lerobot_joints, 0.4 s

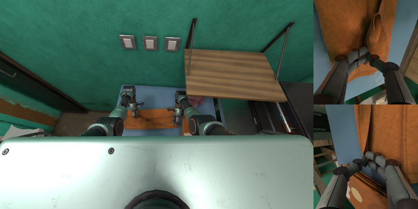R joints 24 -6 36 3 -98 6, 342 -149 30, -62 10 -78, 78 -1 -62, 0, tips 0 -5 146, 12 7 148, -12 11 146. L joints 23 -6 46 0 -96 4, 400 168 43, -46 -6 -89, -89 1 46, 0, tips 0 6 146, 12 -4 148, -12 -6 147. Torso joints 926. Base. Head 0 65. Camera 115 0 865, 42 0 -91, -1 -100 0
{"right_j1.pos": 24.1, "right_j2.pos": -6.3, "right_j3.pos": 35.8, "right_j4.pos": 3.0, "right_j5.pos": -97.6, "right_j6.pos": 6.4, "right_grip.pos": 0, "right_thumb_x.pos": 0.0, "right_thumb_y.pos": -5.1, "right_thumb_z.pos": 146.3, "right_index_x.pos": 11.5, "right_index_y.pos": 7.3, "right_index_z.pos": 147.8, "right_middle_x.pos": -11.5, "right_middle_y.pos": 11.0, "right_middle_z.pos": 145.8, "left_j1.pos": 22.9, "left_j2.pos": -5.8, "left_j3.pos": 45.8, "left_j4.pos": -0.5, "left_j5.pos": -95.8, "left_j6.pos": 3.9, "left_grip.pos": 0, "left_thumb_x.pos": 0.0, "left_thumb_y.pos": 5.7, "left_thumb_z.pos": 145.6, "left_index_x.pos": 11.5, "left_index_y.pos": -4.1, "left_index_z.pos": 147.8, "left_middle_x.pos": -11.5, "left_middle_y.pos": -6.1, "left_middle_z.pos": 146.7, "t1.pos": 926.0, "forward.pos": 0.0, "left.pos": 0.0, "turn_left.pos": 0.0, "pan.pos": -0.4, "tilt.pos": 64.8}

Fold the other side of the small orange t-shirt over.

{"right_j1.pos": 28.4, "right_j2.pos": -6.2, "right_j3.pos": 27.0, "right_j4.pos": 3.1, "right_j5.pos": -94.8, "right_j6.pos": 6.5, "right_grip.pos": 0, "right_thumb_x.pos": 0.0, "right_thumb_y.pos": 8.7, "right_thumb_z.pos": 139.4, "right_index_x.pos": 11.5, "right_index_y.pos": -5.2, "right_index_z.pos": 142.2, "right_middle_x.pos": -11.5, "right_middle_y.pos": 3.9, "right_middle_z.pos": 143.0, "left_j1.pos": 26.2, "left_j2.pos": -5.8, "left_j3.pos": 38.1, "left_j4.pos": -0.7, "left_j5.pos": -92.5, "left_j6.pos": 4.4, "left_grip.pos": 0, "left_thumb_x.pos": 0.0, "left_thumb_y.pos": -19.3, "left_thumb_z.pos": 131.1, "left_index_x.pos": 11.5, "left_index_y.pos": 17.7, "left_index_z.pos": 135.9, "left_middle_x.pos": -11.5, "left_middle_y.pos": 12.8, "left_middle_z.pos": 136.9, "t1.pos": 926.0, "forward.pos": -0.1, "left.pos": -0.1, "turn_left.pos": 0.0, "pan.pos": -0.4, "tilt.pos": 64.8}
